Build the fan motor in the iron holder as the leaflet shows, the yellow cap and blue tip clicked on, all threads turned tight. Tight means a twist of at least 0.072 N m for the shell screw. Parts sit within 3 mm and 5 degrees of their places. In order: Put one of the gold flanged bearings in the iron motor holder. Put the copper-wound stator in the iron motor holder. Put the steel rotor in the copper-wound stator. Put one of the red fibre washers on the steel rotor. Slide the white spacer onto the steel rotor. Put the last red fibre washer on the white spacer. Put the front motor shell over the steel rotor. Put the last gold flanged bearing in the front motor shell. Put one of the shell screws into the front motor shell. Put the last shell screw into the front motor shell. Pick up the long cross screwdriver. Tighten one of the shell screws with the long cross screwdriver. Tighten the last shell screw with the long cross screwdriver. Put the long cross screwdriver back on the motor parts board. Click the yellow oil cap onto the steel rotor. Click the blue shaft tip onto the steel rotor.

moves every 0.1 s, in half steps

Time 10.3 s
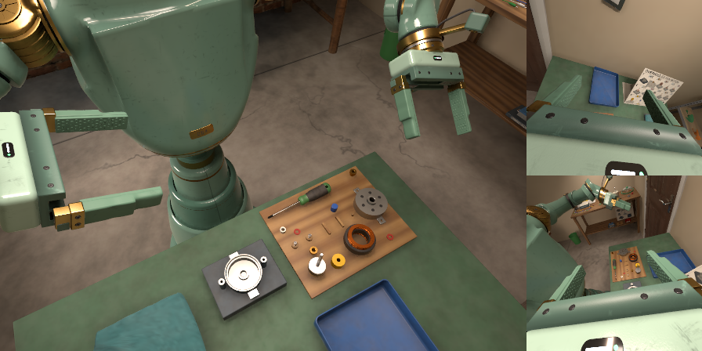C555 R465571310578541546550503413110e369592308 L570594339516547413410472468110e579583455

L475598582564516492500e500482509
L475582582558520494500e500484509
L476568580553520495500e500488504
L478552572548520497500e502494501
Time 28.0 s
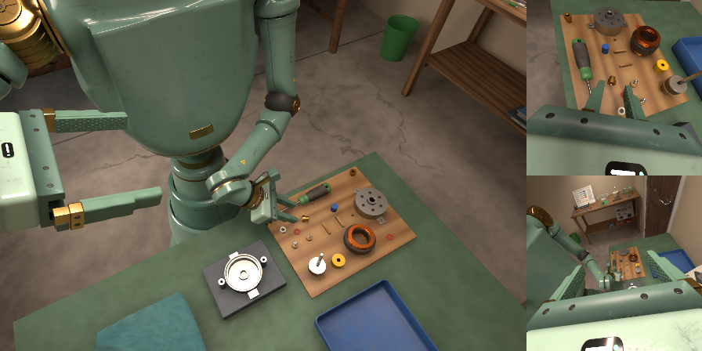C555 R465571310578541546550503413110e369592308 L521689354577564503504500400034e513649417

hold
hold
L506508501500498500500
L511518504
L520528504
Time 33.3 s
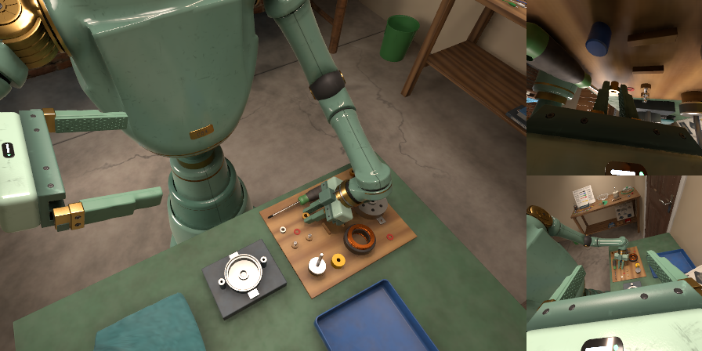C555 R465571310578541546550503413110e369592308 L530697355436577497505500400018e542641425

L500506500
L500506500
L499508502
L500500500
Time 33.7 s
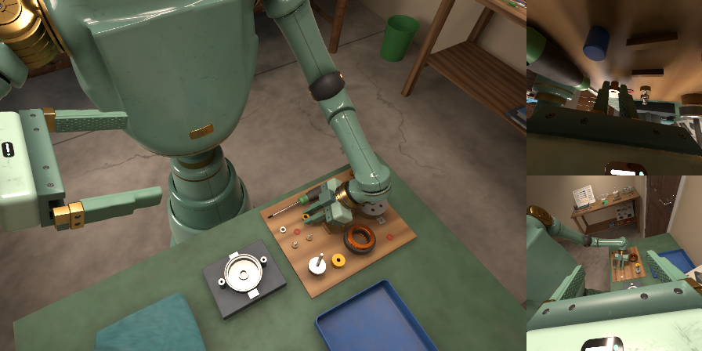C555 R465571310578541546550503413110e369592308 L530698355436577497505499400018e542641424

hold
hold
hold
hold
hold
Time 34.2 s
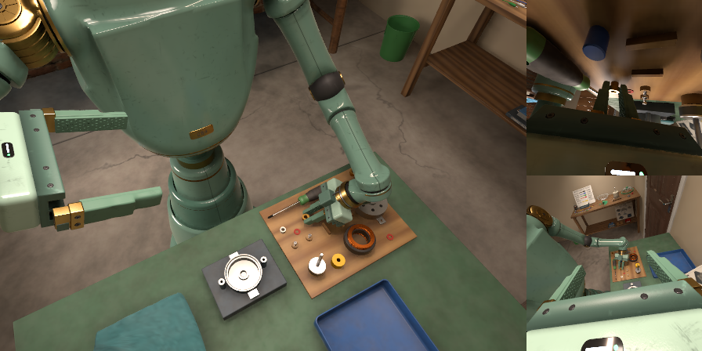C555 R465571310578541546550503413110e369592308 L530698355436577497505500400018e542641424

L499500502500500500516
hold
hold
hold
L502498501
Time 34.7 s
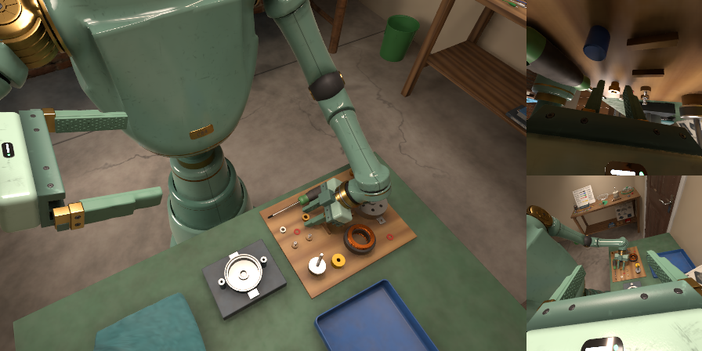C555 R465571310578541546550503413110e369592308 L530698355436577497505500400034e542642425

L502488501
L500476500
L499462502
L499450502500502500500
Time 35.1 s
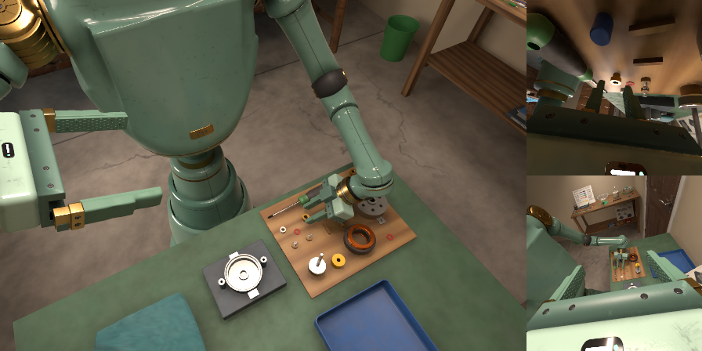C555 R465571310578541546550503413110e369592308 L530694355436577497505500400034e544641426

L500454500496508495500
L500468500491516491500
L502482501487526486500
L503492502483532481500
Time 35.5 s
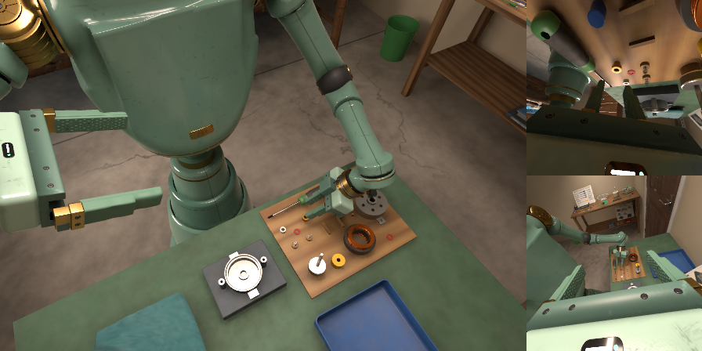C555 R465571310578541546550503413110e369592308 L530686356443582499490492401034e547639427

L501498503479538477500
L501500503477544471503e489508503
L502498501475546470500
L503498499475548470500
